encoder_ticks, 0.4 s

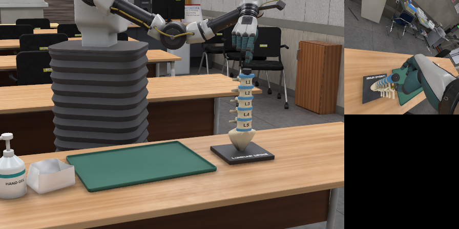R joints 57 -4 59 -44 -115 81, 581 -303 343, 0 0 -100, -12 -99 0, 30, tips 15 16 124, 15 78 126, 7 44 74, -10 41 65, -22 39 58. Torso joints 387. Base. Camera 598 -1902 575, -16 95 -26, 99 17 1
2698,2005,2722,1551,738,2965,30,15,16,124,15,78,126,7,44,74,-10,41,65,-22,39,58,387,0,0,2048

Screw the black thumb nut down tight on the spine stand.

2799,1961,2628,1593,855,2789,37,15,12,124,15,81,126,7,44,74,-10,41,66,-21,39,60,387,0,0,2048
